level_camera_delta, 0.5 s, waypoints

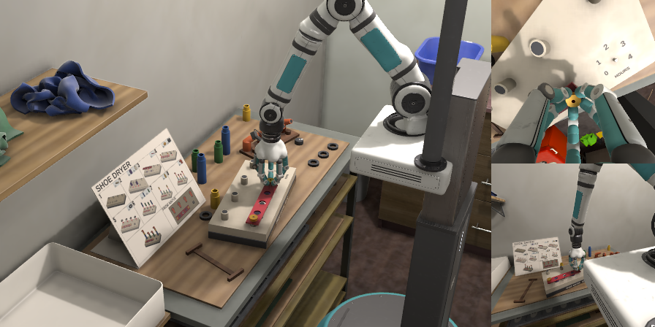R 81 1261 1922, 0 100 -2, 93 -1 -37, 20, tips 0 -17 146, 17 -5 147, 11 15 146, -10 15 146, -17 -5 147. Base. Camera 1370, 0 53 85, 100 0 0

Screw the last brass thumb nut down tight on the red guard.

R499507500500500500485t500509496i485502492m492491494r508490494l514504492
